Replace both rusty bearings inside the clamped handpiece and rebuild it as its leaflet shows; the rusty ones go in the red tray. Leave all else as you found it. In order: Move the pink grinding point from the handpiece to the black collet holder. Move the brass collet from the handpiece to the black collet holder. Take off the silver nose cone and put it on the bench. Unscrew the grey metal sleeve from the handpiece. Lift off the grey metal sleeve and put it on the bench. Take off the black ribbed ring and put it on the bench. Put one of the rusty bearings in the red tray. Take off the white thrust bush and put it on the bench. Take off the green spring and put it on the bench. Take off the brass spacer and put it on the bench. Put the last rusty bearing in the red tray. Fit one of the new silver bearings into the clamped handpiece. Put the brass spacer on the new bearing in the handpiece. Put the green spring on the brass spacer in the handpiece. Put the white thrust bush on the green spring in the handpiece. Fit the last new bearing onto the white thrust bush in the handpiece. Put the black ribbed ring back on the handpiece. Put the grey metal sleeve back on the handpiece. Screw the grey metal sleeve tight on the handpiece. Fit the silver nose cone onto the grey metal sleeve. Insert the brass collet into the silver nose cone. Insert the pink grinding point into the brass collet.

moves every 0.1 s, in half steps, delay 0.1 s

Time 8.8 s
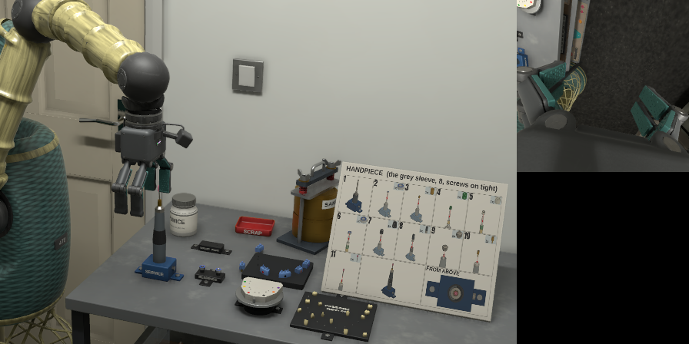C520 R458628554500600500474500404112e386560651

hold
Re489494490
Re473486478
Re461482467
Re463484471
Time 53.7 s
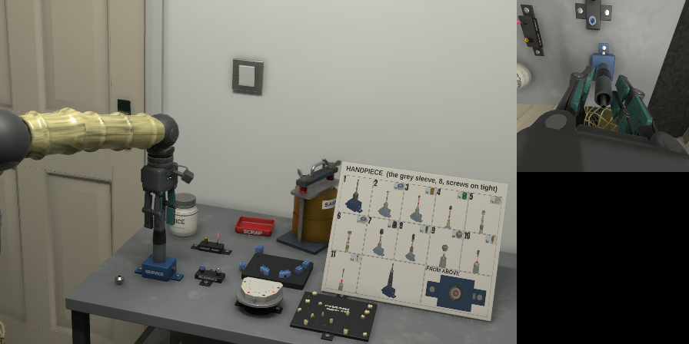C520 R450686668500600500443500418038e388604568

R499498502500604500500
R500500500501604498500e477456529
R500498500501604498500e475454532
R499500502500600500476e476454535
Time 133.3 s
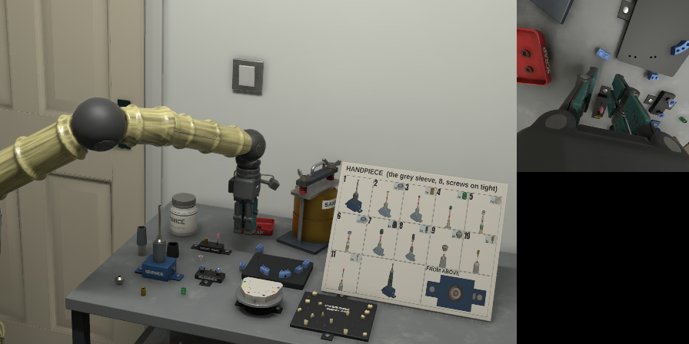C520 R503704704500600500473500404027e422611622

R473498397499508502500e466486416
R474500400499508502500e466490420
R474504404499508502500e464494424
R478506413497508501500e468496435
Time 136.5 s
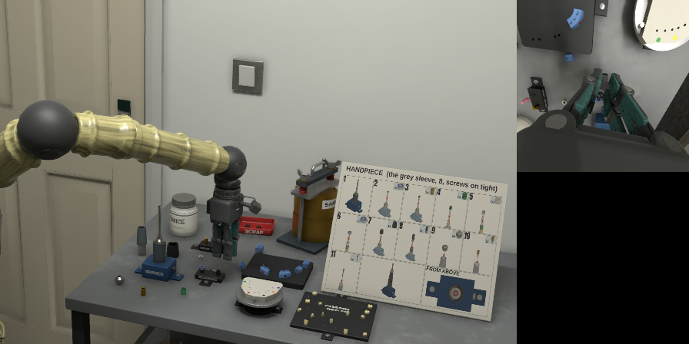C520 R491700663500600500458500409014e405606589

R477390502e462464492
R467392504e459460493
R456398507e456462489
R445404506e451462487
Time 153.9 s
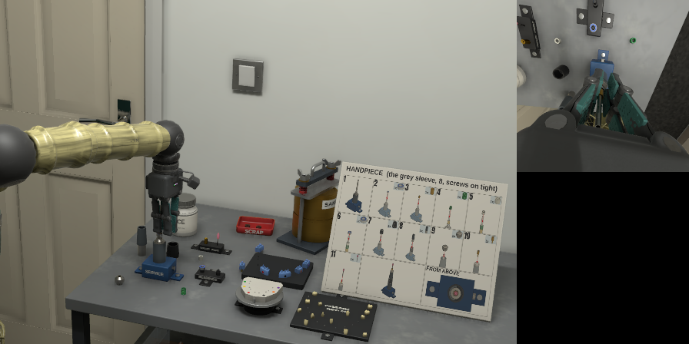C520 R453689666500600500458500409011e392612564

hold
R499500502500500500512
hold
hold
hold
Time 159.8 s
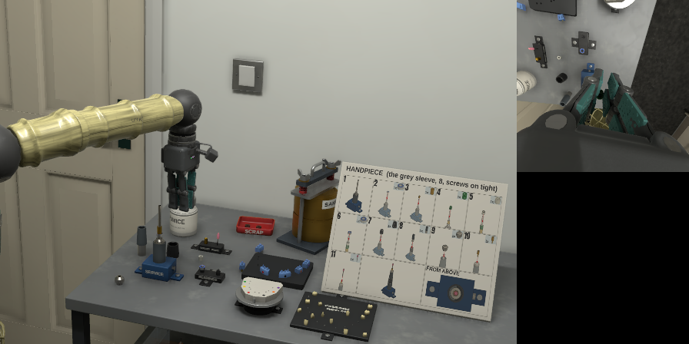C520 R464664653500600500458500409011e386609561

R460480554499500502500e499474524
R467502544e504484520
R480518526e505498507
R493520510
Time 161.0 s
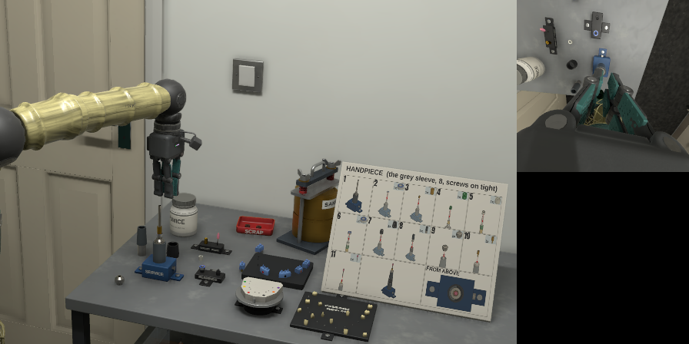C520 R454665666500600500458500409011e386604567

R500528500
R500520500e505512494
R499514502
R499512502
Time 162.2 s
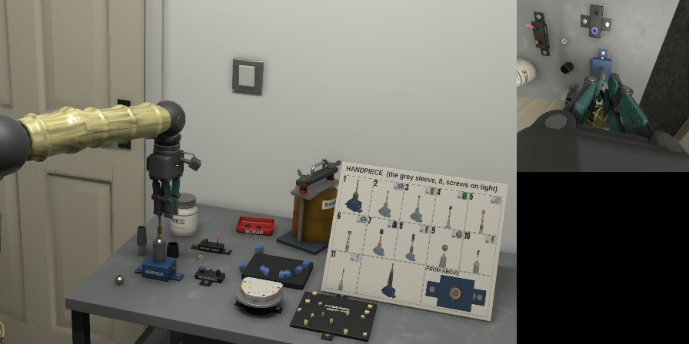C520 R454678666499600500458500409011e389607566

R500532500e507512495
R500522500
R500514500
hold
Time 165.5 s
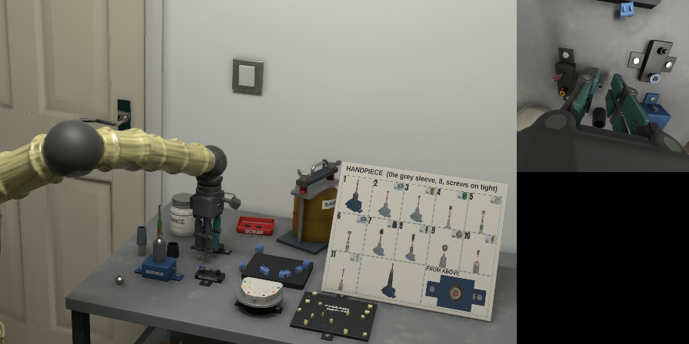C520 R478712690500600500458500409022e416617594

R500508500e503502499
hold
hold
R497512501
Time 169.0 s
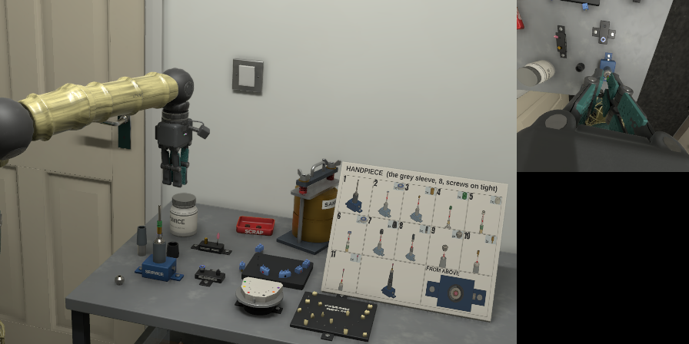C520 R457658669500600501458501409011e388601571

R491524491e496510489
Re503504499
hold
R499500502
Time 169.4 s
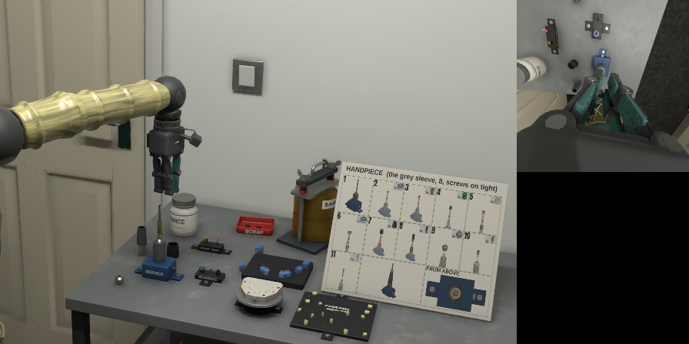C520 R454662666500600500458500409011e386603567

hold
hold
hold
R497512501
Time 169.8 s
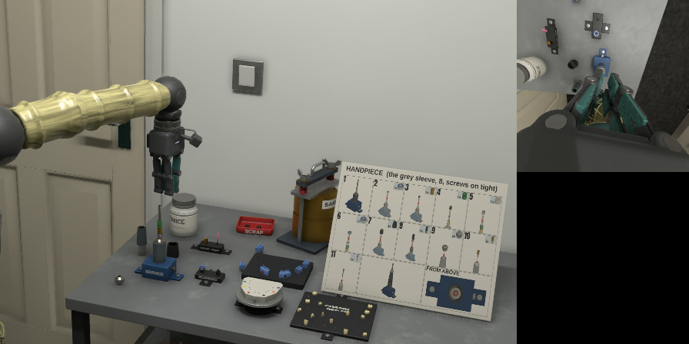C520 R454662666500600500458500409011e386603567

R496526503
R499534502
R499532502e507512495
R497526501e507512495
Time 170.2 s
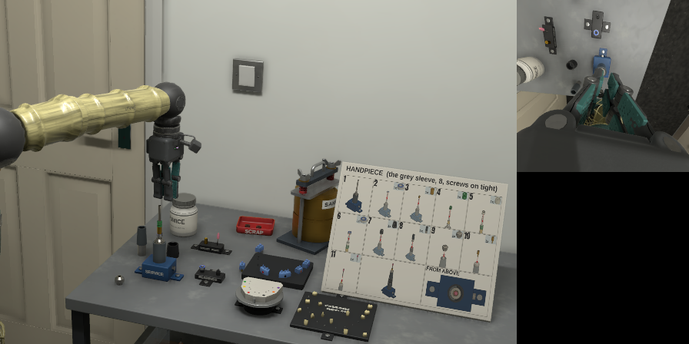C520 R454667666500600500458500409011e387604566

R500518500e504508496
R500512500
R499510502
R499508502
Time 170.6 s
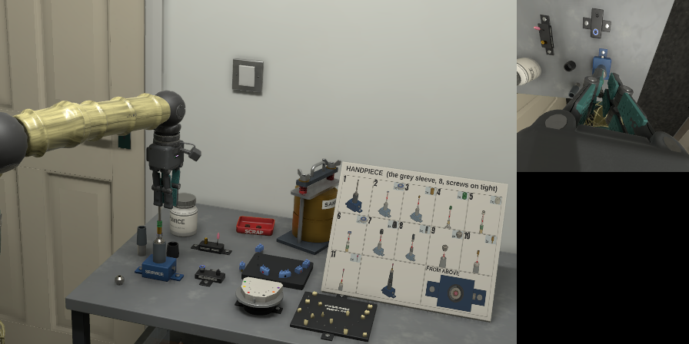C520 R454671666500600500458500409011e388606566

hold
hold
R500514500
R500530500
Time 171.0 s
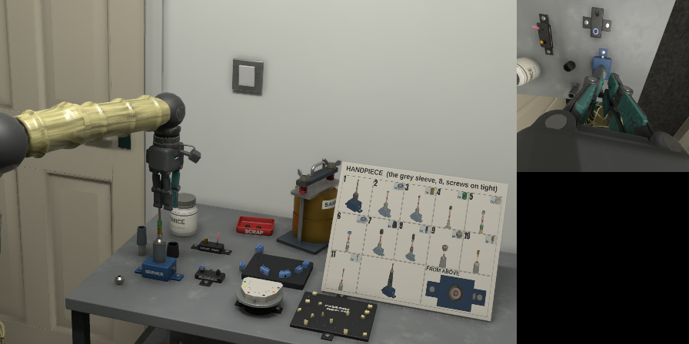C520 R454672666500600500458500409011e388606566

R500538500
R500534500e509514496
R500524500e506512496
R500516500e504506497
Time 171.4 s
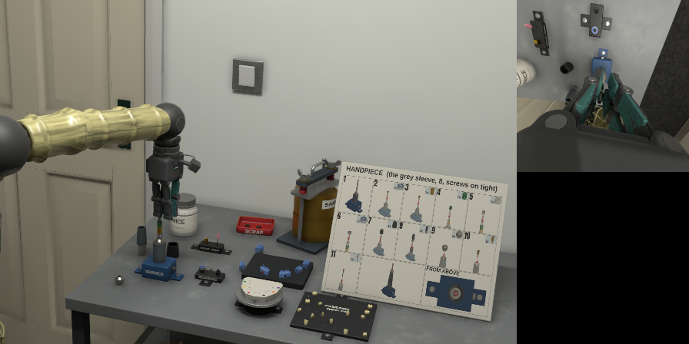C520 R453679666500600500458500409011e389608565

Re503502499
hold
hold
R502500501498500499512
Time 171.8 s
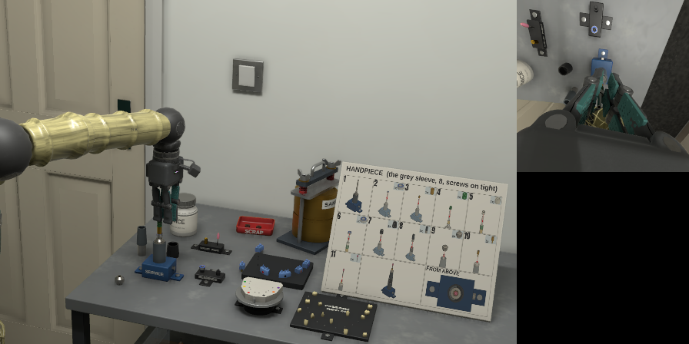C520 R453681666500600500458500409011e390609565

hold
hold
hold
R497496501
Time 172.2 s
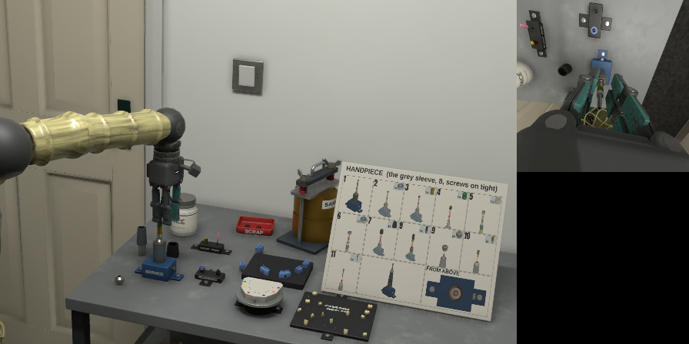C520 R454681666500600500458500409023e390609565

R499484502
R499468502
R499452502
R502444501e488490501
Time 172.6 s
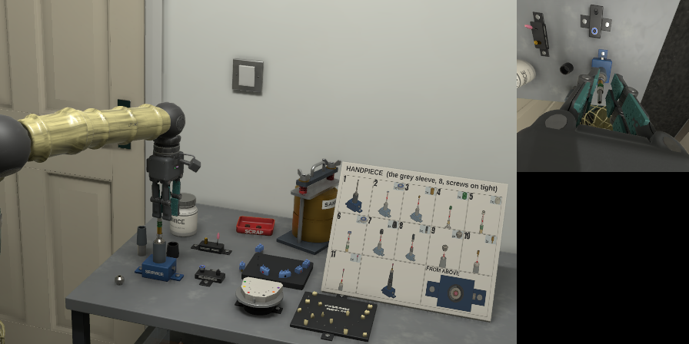C520 R454677666500600500458500409023e389607566

R515452501
R534468499
R560494501
R580520502500500500504e541512529
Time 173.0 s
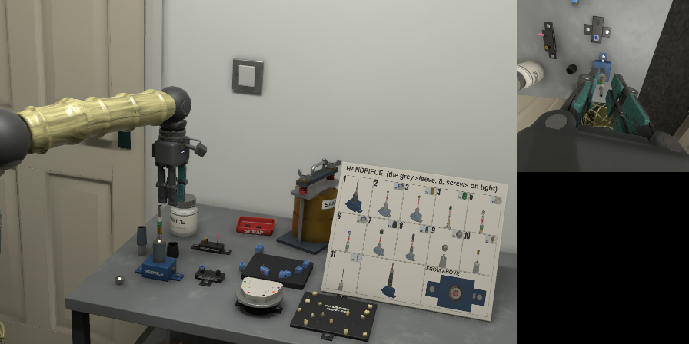C520 R459668666500600500458500409023e388605567

R584552502e549524527
R576576500e548530524
R558590500e542532519
R542598501e537536512
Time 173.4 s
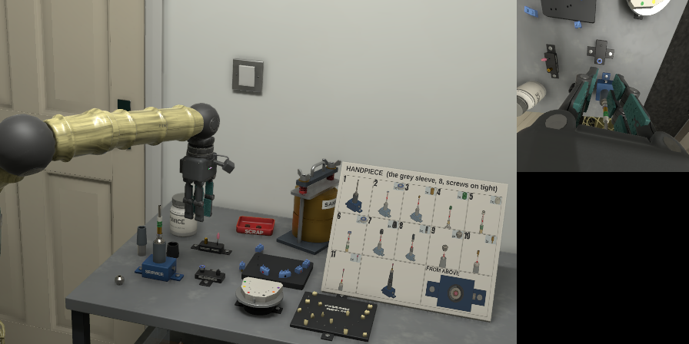C520 R475680666499600500458499409027e398609574

R529598501e530534506
R518594500e526532502
R508580502e520528501
R502564501e513522500
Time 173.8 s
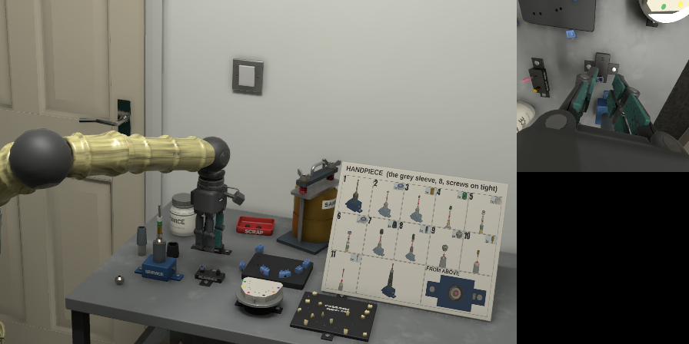C520 R481700666499600500458499409027e405616576

R500544500e510516498
R500528500
R499512502
R497504501
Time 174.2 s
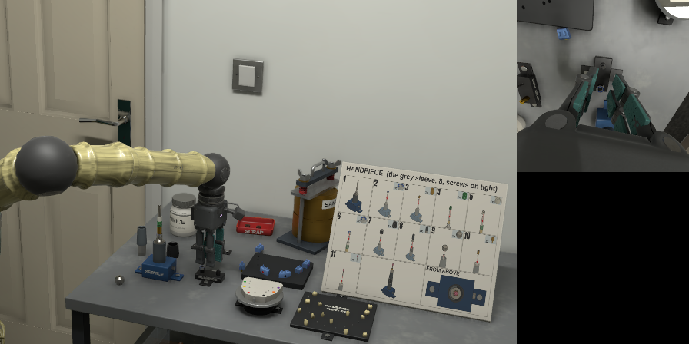C520 R482709666500600500458500409027e408620576

hold
hold
R499512502
R497522501
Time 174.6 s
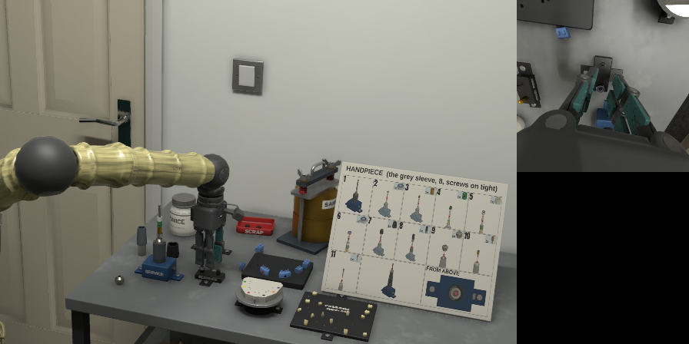C520 R481709666500600500458500409027e408620576

R498524499
R500516500
R499510502
R499502502
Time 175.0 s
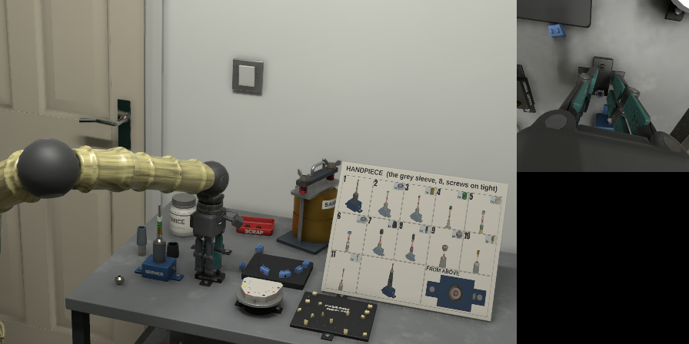C520 R481714666500600500458500409027e409621576

hold
R500498500500500500473
hold
hold
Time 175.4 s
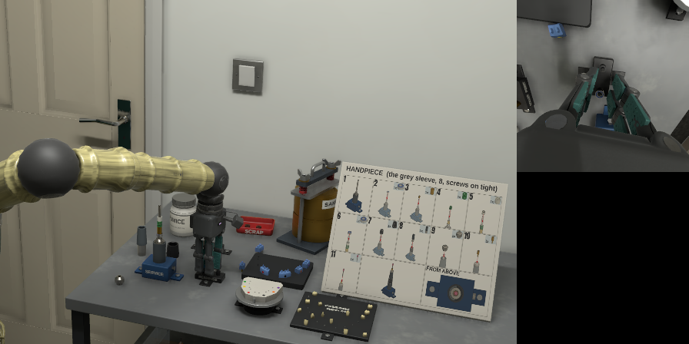C520 R481714666500600500458500409023e409621576

hold
hold
hold
hold
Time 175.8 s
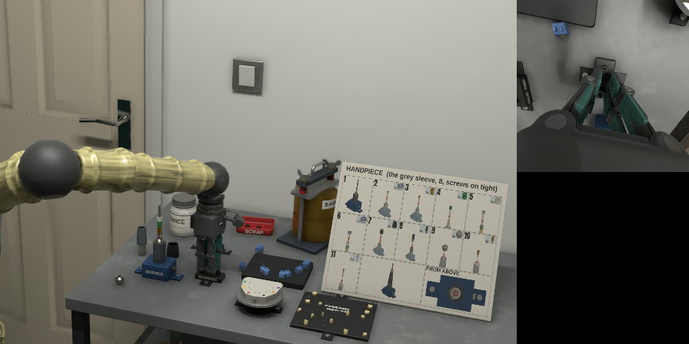C520 R481714666500600500462500407015e409622576

hold
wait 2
R497484496
R497466496e490490497
R496438498e486482497
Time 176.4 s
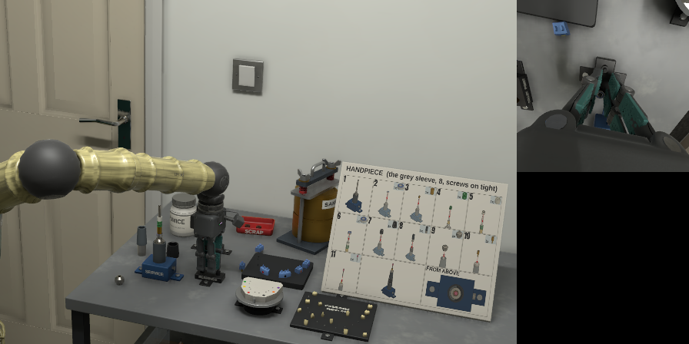C520 R481714666500600500463500407014e409622576

R496418500e481472497
R495414502e479470498
R493406501e476468499
R487398500e474466498
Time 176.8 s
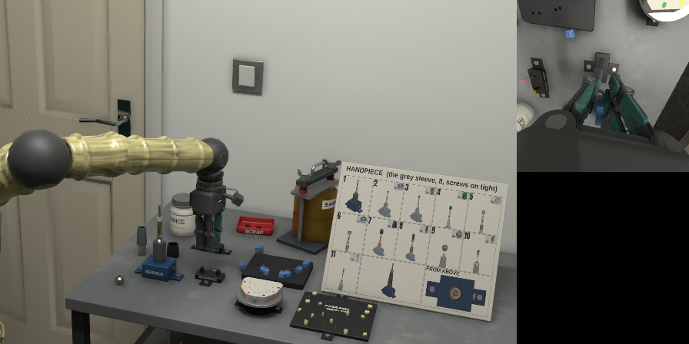C520 R481696665500600500458500409014e405617575

R479396501e472464497
R472400502e469464496
R465402503e467466495
R453408501e462470490
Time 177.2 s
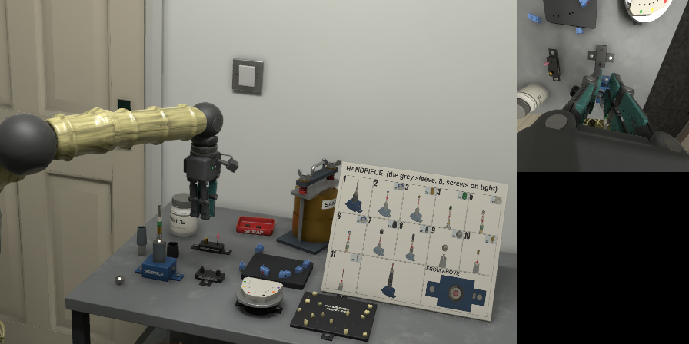C520 R476674666500600500458500409014e399609574

R442418500e459472484
R431436499e459478480
R429456498e461484476
R437486500e470494476
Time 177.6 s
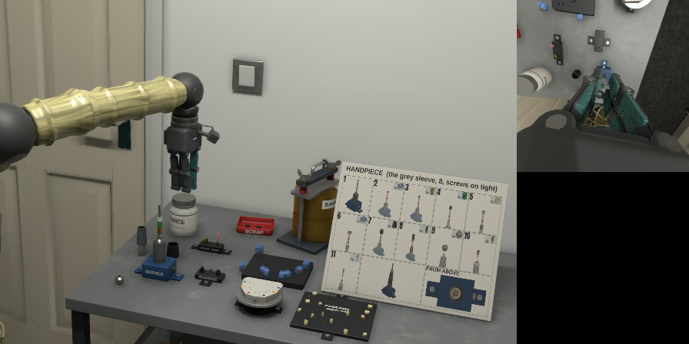C520 R463658665501600500458500409014e390603571

R451506500e479500479
R471520499
R489520499
R499514502500498500500
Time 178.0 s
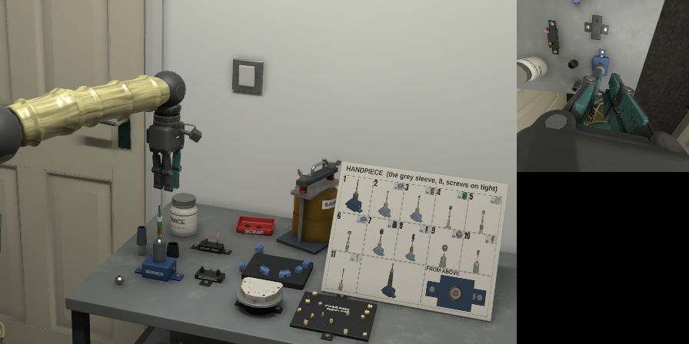C520 R454659665500600500458500409014e385603567

hold
hold
hold
R498514504
R497530505
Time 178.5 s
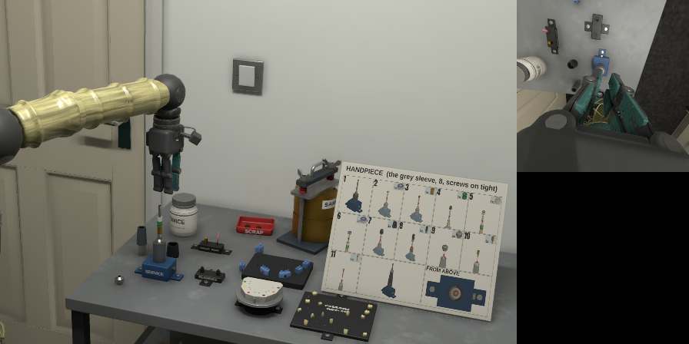C520 R454661665500600500459500409014e385603566

R497540505
R498542504e512516495
R499534502
R500522500
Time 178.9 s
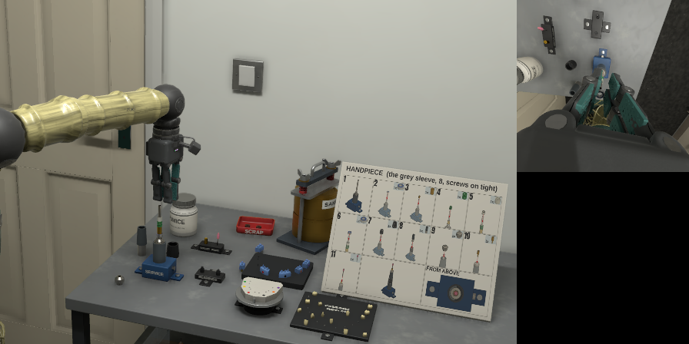C520 R453668666500600500459500409014e387605566

R500514500
R499512502
R500508500
hold
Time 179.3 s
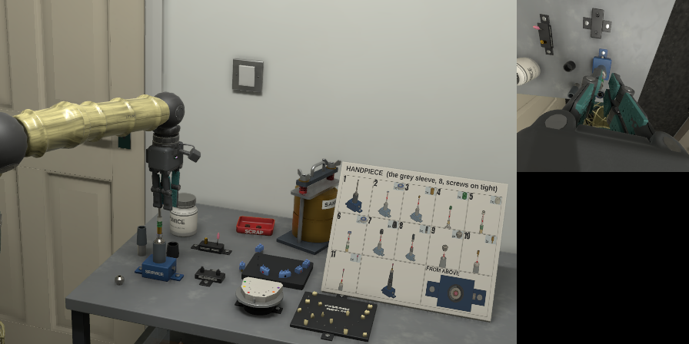C520 R454672666500600500459500409014e388606566

hold
hold
R500514500
R500518500
R500518500
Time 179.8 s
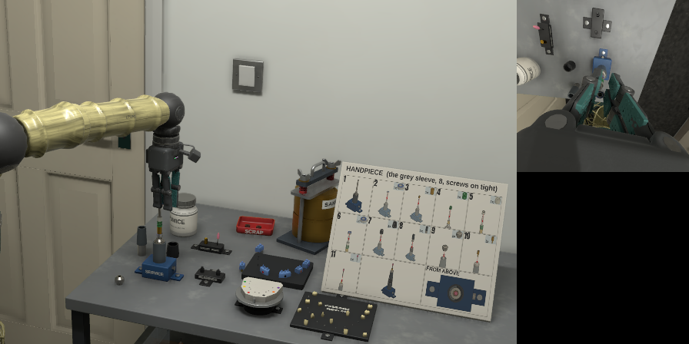C520 R453672666500600500459500409014e388606566

hold
hold
hold
R500522500
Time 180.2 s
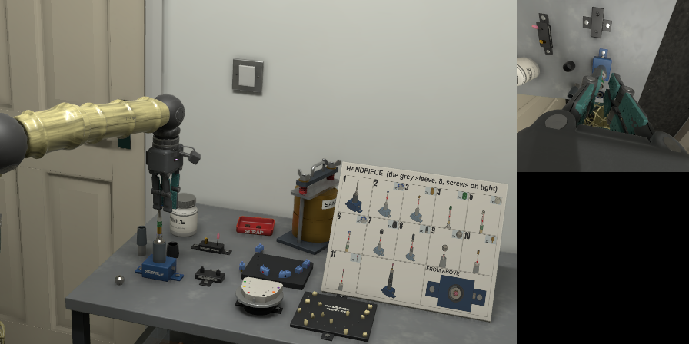C520 R453673666500600500459500409014e388606565

R500534500
R500538500e511514496
R500536500
R500530500
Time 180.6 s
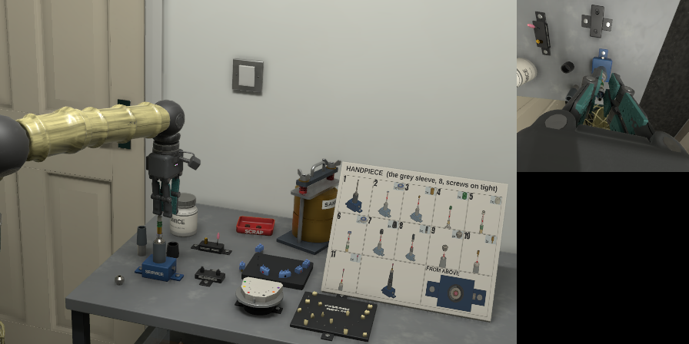C520 R453677666500600500459500409014e389608565

R500524500
hold
R500514500
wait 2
R500516500
R500518500
R500520500
hold
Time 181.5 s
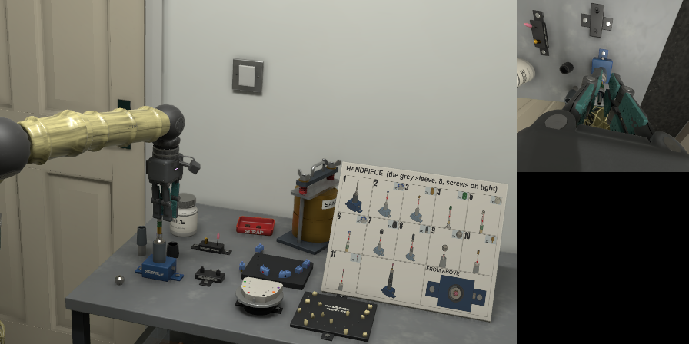C520 R453679666500600501459501409014e389609565

hold
R502512501
R500506500498500499512
R500504500
hold
